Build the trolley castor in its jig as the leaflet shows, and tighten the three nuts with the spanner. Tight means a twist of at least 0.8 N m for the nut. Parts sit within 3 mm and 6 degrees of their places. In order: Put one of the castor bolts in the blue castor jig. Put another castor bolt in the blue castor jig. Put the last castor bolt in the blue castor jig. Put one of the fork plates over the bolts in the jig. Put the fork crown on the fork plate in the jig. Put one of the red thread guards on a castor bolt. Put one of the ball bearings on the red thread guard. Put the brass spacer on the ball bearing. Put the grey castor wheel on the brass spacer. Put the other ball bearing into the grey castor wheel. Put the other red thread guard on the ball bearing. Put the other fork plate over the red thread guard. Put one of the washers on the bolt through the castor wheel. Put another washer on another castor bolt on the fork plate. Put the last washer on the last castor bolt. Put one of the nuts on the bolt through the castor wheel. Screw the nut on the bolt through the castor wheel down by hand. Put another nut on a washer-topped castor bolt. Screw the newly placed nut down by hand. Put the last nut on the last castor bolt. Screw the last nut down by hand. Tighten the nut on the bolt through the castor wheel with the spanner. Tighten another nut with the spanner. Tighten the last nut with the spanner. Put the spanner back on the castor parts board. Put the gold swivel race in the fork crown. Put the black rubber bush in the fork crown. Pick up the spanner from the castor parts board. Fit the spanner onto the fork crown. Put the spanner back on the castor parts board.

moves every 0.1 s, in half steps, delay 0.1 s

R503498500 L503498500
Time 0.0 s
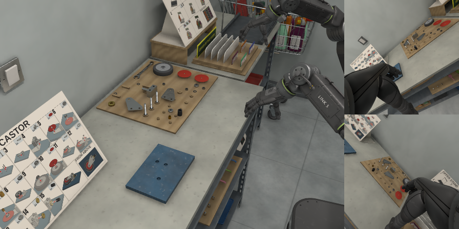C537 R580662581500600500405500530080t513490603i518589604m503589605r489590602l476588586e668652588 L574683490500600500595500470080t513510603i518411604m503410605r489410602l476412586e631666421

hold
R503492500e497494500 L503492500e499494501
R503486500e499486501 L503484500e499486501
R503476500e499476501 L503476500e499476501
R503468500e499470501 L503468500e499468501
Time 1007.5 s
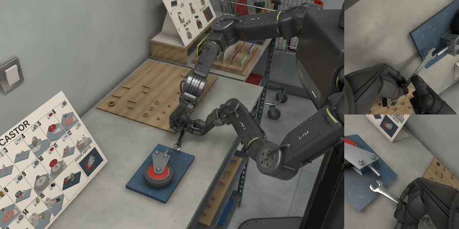C537 R509718509530594482411534531003t515527591i515549592m505538552r491536547l481535543e551648574 L512717518405500530499400500000t514466604i520454605m505457605r492466550l482467545e576686438

Rt500491500i499510499m500500505r500500503l501498503 Lt501476488r500499498
Rt500495500m500500506r500499503l501498505
Rm500500505r500498506l500499503 Lt500477489i499515494r499499499l500499499
Rm500499504l501498503
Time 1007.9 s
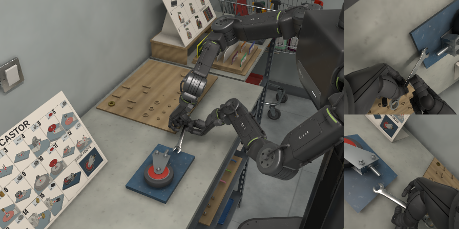C537 R509718509530594482411534531015t515520591i514558591m505537558r491535550l482533546e551648574 L512717518405500530499400500000t514466604i518453606m505457605r492465548l482466544e576686438

Rm500499503l501499502
Rr500500502 Lt499476489i496512494r500499499
Rt500500499m500500501l500500501
Rl500500501
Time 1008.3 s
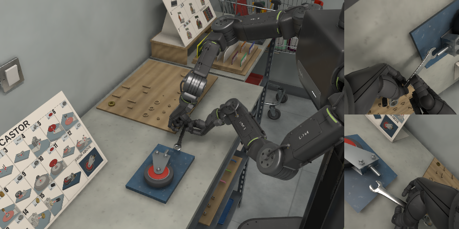C537 R509718509530594482411534531015t514520591i514559591m505536562r492534555l482532549e551648574 L512717518405500530499400500000t513467605i519454605m505457606r491464547l482465543e576686438

hold
hold
R500488497
R497476497e490478498
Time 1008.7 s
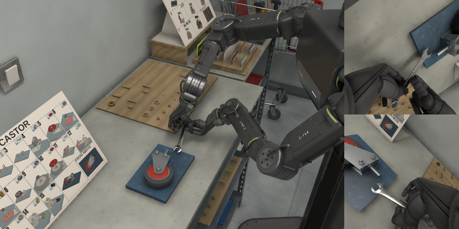C537 R509718509530594482411534531015t514520590i514559591m505536562r492534555l482532550e551648574 L512717518405500530499400500000t514466605i518453605m505457606r491464547l482465543e576686438

R495460497e486462499
R492450497e483452499 Lt498477489i499514494m499514492
R486448493500486503500e484448500
R484452490500472506500e489454502
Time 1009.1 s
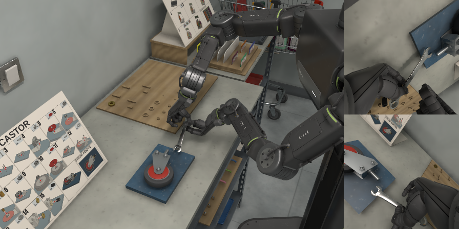C537 R508711509530594482411534531015t514520590i514559591m505536562r492534555l482532550e549642575 L512717518405500530499400500000t513466605i519453605m505457606r491464547l482465543e576686438

R482458486497462508500
R480464483497458508500
R477470477495454510500
R475474474496454511500
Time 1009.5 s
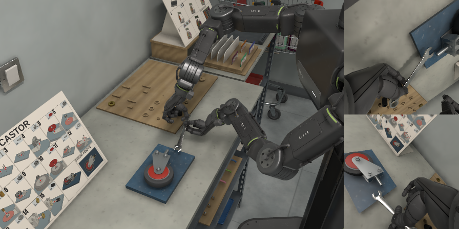C537 R504704507529595488405530509015t514520590i514559591m505536562r492534555l482532550e548636575 L512717518405500530499400500000t513466605i519453605m504457606r491464547l482465543e576686438

R475480472496454511500
R475484472496454511500
R474486470496454511500 Lt497477489i498513495m499514491
R475488469495454510500
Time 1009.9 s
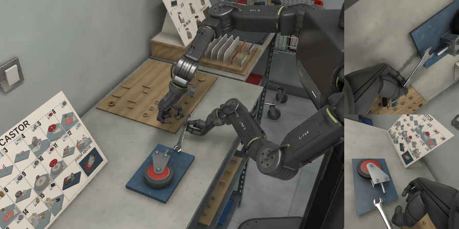C537 R499701502526596494405524481015t514520590i514559591m505536562r492534555l482532550e547635574 L512717518405500530499400500000t513466605i519453605m504457606r491464547l482465543e576686438

R474488467495454510500
R475490469496456511500
R477492467496456511500
R478496466496454511500
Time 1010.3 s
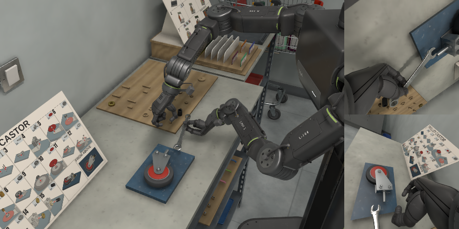C537 R494699497521598498413518454015t514520590i514559591m505536562r492534555l482532550e545635571 L512717518405500530499400500000t513467605i520454605m506457606r491464547l482465543e576686438

R481500463496454511500
R484502461496454511500
R486504459494454511500
R487504458495454510500
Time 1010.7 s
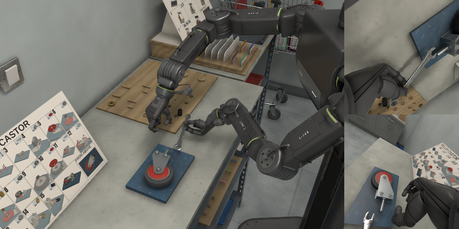C537 R490700491515599501428512431015t514520590i514559591m505536562r492534555l482532550e543636566 L512717518405500530499400500000t513467605i520454605m506457606r491464547l482465543e576686438

R490506458496454511500
R491508460496454511500
R494510460496454511500
R494510460495454512500
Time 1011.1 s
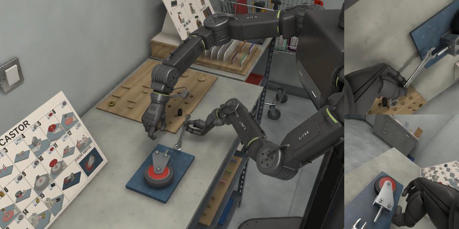C537 R487701484509600502450506413015t514520590i514559591m505536562r492534555l482532550e541640559 L512717518405500530499400500000t513467605i520454605m506457606r491464547l482465543e576686438

R497514460496454511500
R497514460496456511500
R495514461497464508500
R495510467498472507500
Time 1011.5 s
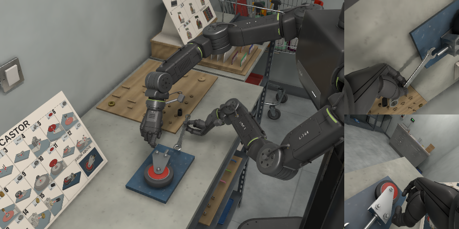C537 R486704477503600501476502403015t514520590i514559591m505536562r492534555l482532550e540644551 L512717518405500530499400500000t513467605i520454605m506457606r491464547l482465543e576686438

R497506479498484504500
Lt496477489i498511495m497515490
hold
hold
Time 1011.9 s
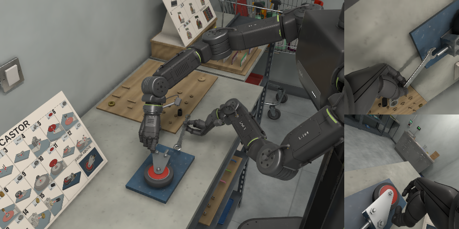C537 R485705473500600500485500401015t514520590i514559591m505536562r492534555l482532550e540646545 L512717518405500530499400500000t513467605i520455605m506457606r491464547l482465543e576686438

hold
Li497509496
hold
R503500500
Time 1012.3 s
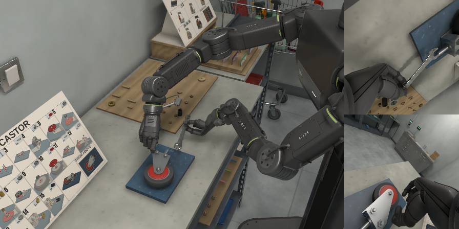C537 R485705473500600500485500401015t514520590i514559591m505536562r492534555l482532550e540646545 L512717518405500530499400500000t512467605i520455605m506457606r491464547l482465543e576686438

hold
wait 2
Rt503502501i500503502m500500501
Rt520512503i499517506m499499513r500499506l500500501
Rt536528497i501540503m498524538r499506527l500500512
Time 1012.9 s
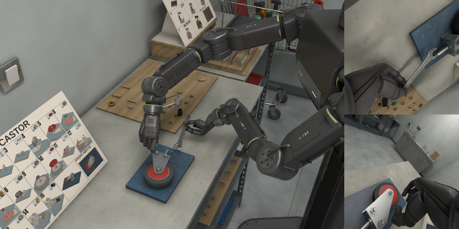C537 R485705473500600500485500401015t515520590i514560592m505536562r492534555l482532550e540646545 L512717518405500530499400500000t512467605i519455605m506457605r491464547l482465543e576686438

Rt537542485i504548494m498568537r495540544l494519534
Rt519549474i508540484m499585511r494577527l486556530
Rt496542473i507520487m500562488r495575500l482567508
Rt489526482i505509492l487548488
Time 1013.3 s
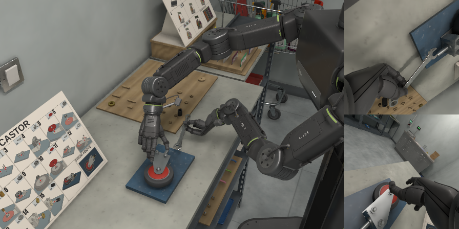C537 R485705473500600500485500401030t560562579i518611590m503598605r487573602l476553585e540647545 L512717518405500530499400500000t512467605i519455605m506457605r491464547l482465543e576686438

Rt494509493i501500501m500505495
Rt498495504i495481516m500483509r501496503l499503496
Rt495481511i492454525m500444512r502464514l503484509
Rt485470511i493433518m501421484r505428498l511450507
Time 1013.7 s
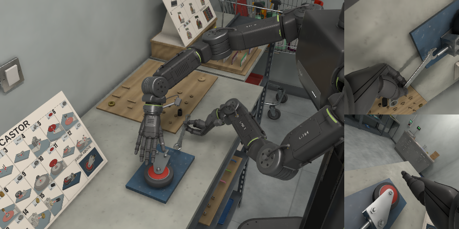C537 R485705473500600500485500401018t551585563i520614589m503618595r485615588l464599576e540646545 L512717518405500530499400500000t512467605i519455605m506457605r491464547l482465543e576686438

Rt475464502i497446506m502438462r505430466l516437481
Rt476470495i501470498m501472463r503459459l512456465 Lm497516489
Rt484480495i501490498l508485470
Rt493492498i500496499m500499495
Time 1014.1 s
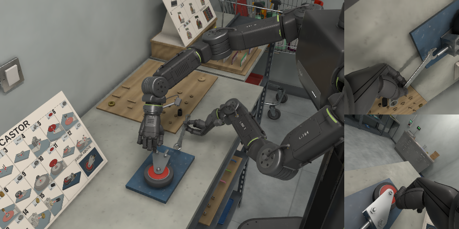C537 R485705473500600500485500401000t527547571i514547606m505537569r491535567l479534564e540647545 L512717518405500530499400500000t512467605i519455605m506457605r491464547l482465543e576686438

Rt496496498i500496499m501500497r501500495l501500496
R501504499r500500496l500500498
R504512499i501497499m500500499r500500497
R504524499
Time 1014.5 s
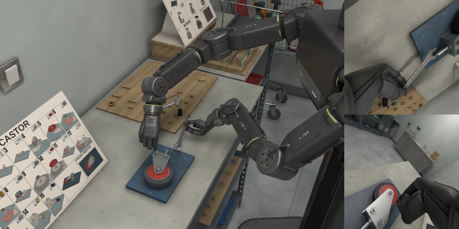C537 R485705473500600500485500401000t518538568i514542605m505536562r492534557l481532551e540647545 L512717518405500530499400500000t512467605i519455605m506457605r491464547l482465543e576686438

R504534499
R504538499i500498500e504516483
R506538500e504514486
R507532502i500499500
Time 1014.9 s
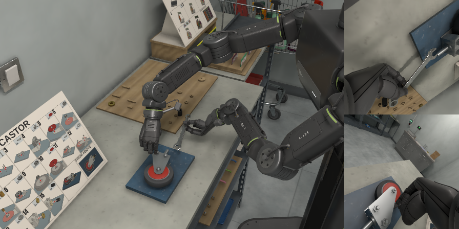C537 R485711473500600500485500401000t518537567i515540604m505536562r491533556l481532550e541649543 L512717518405500530499400500000t512467605i519455605m506457605r491464547l482465543e576686438

R507526502i500501500
R506516500
hold
hold
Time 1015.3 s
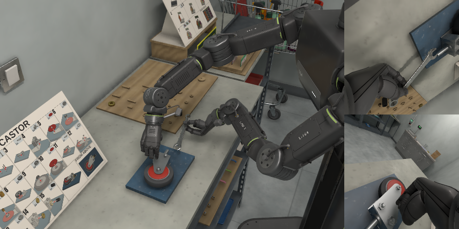C537 R485716474500600500485500401000t518537567i515539604m505536562r491533556l481532550e541651542 L512717518405500530499400500000t512467605i519455605m506457605r491464547l482465543e576686438

Ri500501500
hold
Ri500501500
R501500499i499502501
R501504499
R503506497
R503506497
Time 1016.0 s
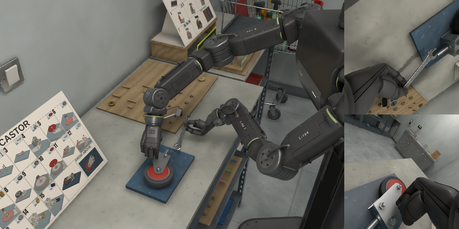C537 R485717474500600500485500401000t518537567i515539604m505536562r491533556l481532550e541652542 L512717518405500530499400500000t512467605i519455605m506457605r491464547l482465543e576686438

R503506497
R501504499
R501504499 Lt504477488i498511495m499510494
R501506499 Lt503479489
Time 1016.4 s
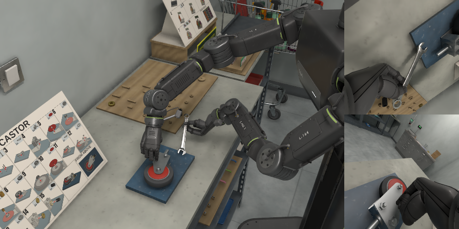C537 R485718473500600500485500401000t518537567i515539604m505536562r491533556l481532550e542652541 L512717518405500530499400500000t513462603i520453605m505458605r492464547l481465543e576686438

hold
R503506500 Lt500484492
Lt499483491
hold
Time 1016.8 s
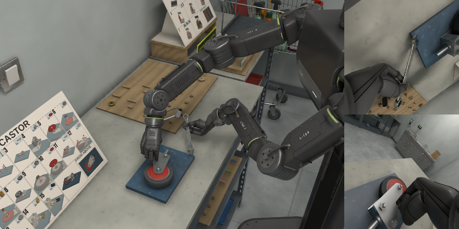C537 R485718473500600500485500401000t518537567i515539604m505536562r491533556l481532550e542653540 L512717518405500530500400500000t518459602i521454605m503461603r492464547l481465543e576686438

hold
Lm500507497
Lm500505498
Lt501495497i497509496
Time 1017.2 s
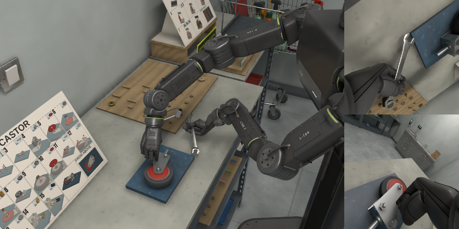C537 R485718473500600500485500401000t518537567i515539604m505536562r491533556l481532550e542653540 L512717518405500530500400500000t515449597i520457604m504467600r492464546l481465543e576686438

Li498503499
Lt500501502
hold
Li498504498r500500501
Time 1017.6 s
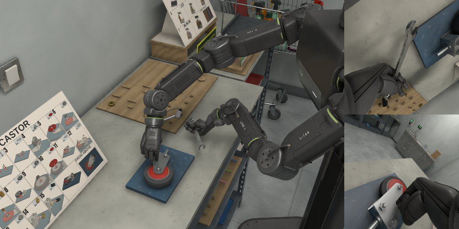C537 R485718473500600500485500401000t518537567i515539604m505536562r491533556l481532550e542653540 L512717518405500530500400500000t515443594i519462602m504469599r492464546l481465542e576686438

Lt501500500
hold
hold
hold
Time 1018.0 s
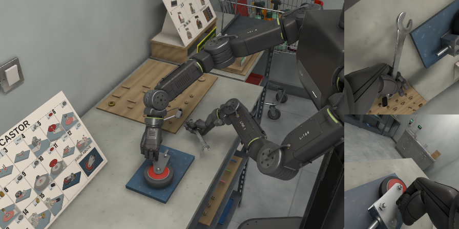C537 R485718473500600500485500401000t518537567i515539604m505536562r491533556l481532550e542653540 L512717518405500530500400500000t514443594i519462602m504469599r492464547l481465542e576686438

hold
hold
Lt500503502i498503499m500499501
Lt500502502i498503499
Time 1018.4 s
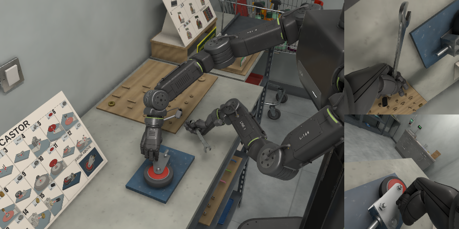C537 R485718473500600500485500401000t518537567i515539604m505536562r491533556l481532550e542653540 L512717518405500530500400500000t515443594i519462602m504469599r492464547l481465542e576686438

Lt500501501i498504498
hold
Lt501500500m500500501
hold
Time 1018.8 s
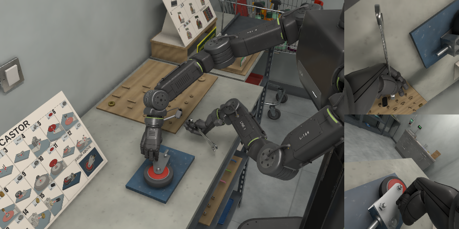C537 R485718473500600500485500401000t518537567i515539604m505536562r491533556l481532550e542653540 L512717518405500530500400500000t514443594i519462602m504469599r492464547l481465543e576686438

Lt501501501
hold
hold
hold
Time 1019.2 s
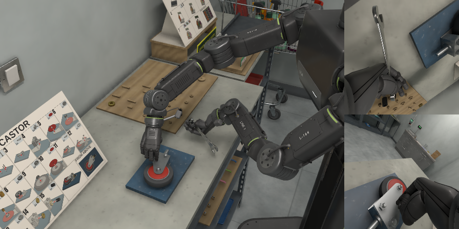C537 R485718473500600500485500401000t518537567i515539604m505536562r491533556l481532550e542653540 L512717518405500530500400500000t514443594i519462602m504469599r492464547l481465543e576686438

hold
hold
hold
hold
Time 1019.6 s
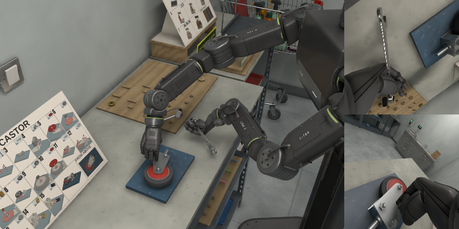C537 R485718473500600500485500401000t518537567i515539604m505536562r491533556l481532550e542653540 L512717518405500530500400500000t514443594i519462602m504469599r492464547l481465543e576686438

hold
hold
hold
hold
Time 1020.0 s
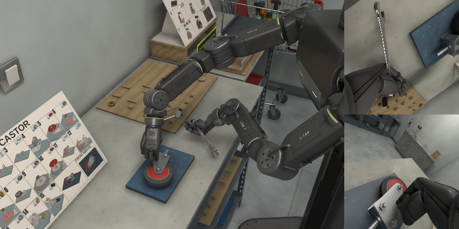C537 R485718473500600500485500401000t518537567i515539604m505536562r491533556l481532550e542653540 L512717518405500530500400500000t514443594i519462602m504469599r492464547l481465543e576686438

hold
hold
hold
hold
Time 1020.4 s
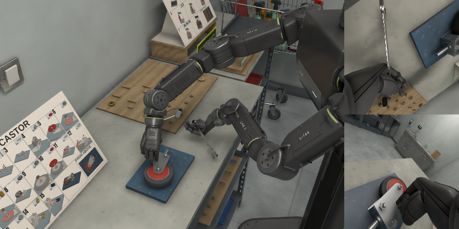C537 R485718473500600500485500401000t518537567i515539604m505536562r491533556l481532550e542653540 L512717518405500530500400500000t514443594i519462602m504469599r492464547l481465543e576686438

hold
hold
hold
hold
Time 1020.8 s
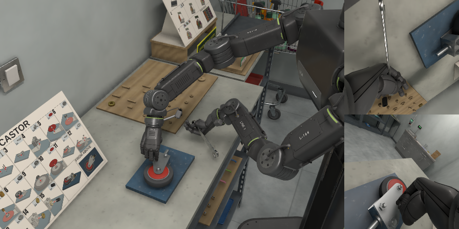C537 R485718473500600500485500401000t518537567i515539604m505536562r491533556l481532550e542653540 L512717518405500530500400500000t514443594i519462602m504469599r492464547l481465543e576686438

hold
hold
hold
hold
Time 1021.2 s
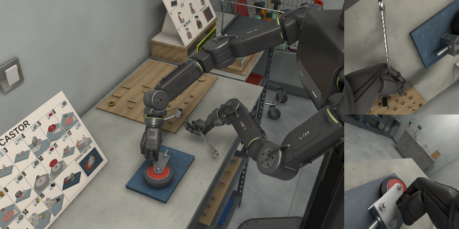C537 R485718473500600500485500401000t518537567i515539604m505536562r491533556l481532550e542653540 L512717518405500530500400500000t514443594i519462602m504469599r492464547l481465543e576686438

hold
hold
hold
hold
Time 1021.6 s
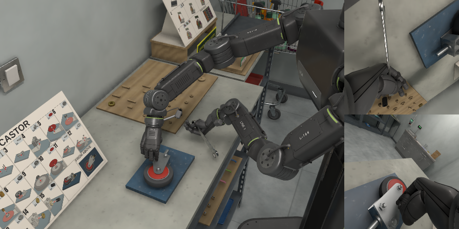C537 R485718473500600500485500401000t518537567i515539604m505536562r491533556l481532550e542653540 L512717518405500530500400500000t514443594i519462602m504469599r492464547l481465543e576686438

hold
hold
hold
hold
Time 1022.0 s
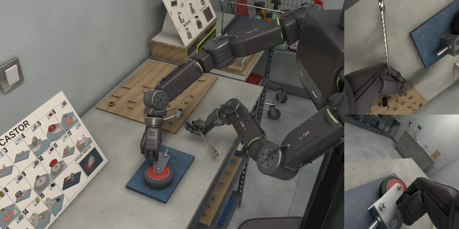C537 R485718473500600500485500401000t518537567i515539604m505536562r491533556l481532550e542653540 L512717518405500530500400500000t514443594i519462602m504469599r492464547l481465543e576686438

hold
hold
hold
hold
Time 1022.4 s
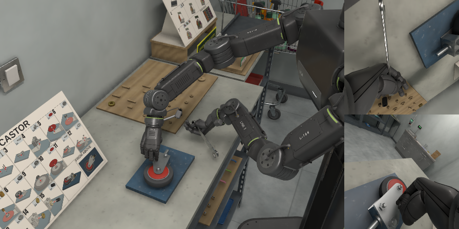C537 R485718473500600500485500401000t518537567i515539604m505536562r491533556l481532550e542653540 L512717518405500530500400500000t514443594i519462602m504469599r492464547l481465543e576686438

Lt500504503i499502499m500498501
Lt501502502i498503499m500499501
Lt501500500i498504498m500500501
Lm500501500
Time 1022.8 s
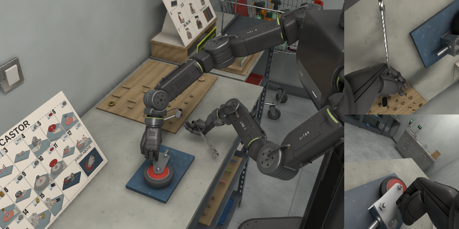C537 R485718473500600500485500401000t518537567i515539604m505536562r491533556l481532550e542653540 L512717518405500530500400500000t513444596i519462602m504468599r492464547l481465543e576686438

hold
hold
hold
hold
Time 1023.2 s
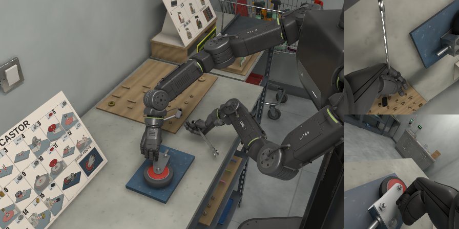C537 R485718473500600500485500401000t518537567i515539604m505536562r491533556l481532550e542653540 L512717518405500530500400500000t513442594i519462602m504469599r492464547l481465543e576686438

hold
hold
hold
hold
